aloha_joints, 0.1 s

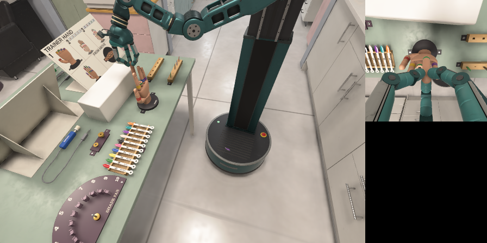R joints 64 62 63 26 -93 148, 392 -519 1102, 0 1 -100, -92 38 0, 7, tips 0 -11 152, 10 6 152, -11 6 152. Torso joints 705. Base. Camera 922 9 1556, -54 -30 -79, -41 91 -7
[1.111, 1.084, 1.099, 0.445, -1.622, 2.581, 0.05, 0.000, -0.011, 0.152, 0.010, 0.006, 0.152, -0.011, 0.006, 0.152, 0.705, 0.000, 0.000, 0.000]

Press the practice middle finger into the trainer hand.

[1.072, 1.064, 1.169, 0.435, -1.668, 2.643, 0.00, 0.000, 0.005, 0.143, -0.008, -0.004, 0.140, 0.010, -0.007, 0.138, 0.705, 0.000, 0.000, 0.000]
